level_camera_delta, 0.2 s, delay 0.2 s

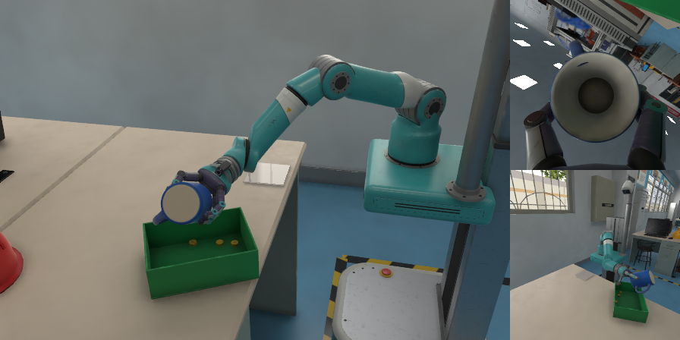R -141 485 736, -45 -4 -89, 75 53 -40, 69, tips 0 -42 122, 10 41 123, -10 42 123. Camera 1429, -2 49 87, 100 3 0

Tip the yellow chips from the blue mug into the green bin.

R501496500505501504485t500533493i500473496m500472496
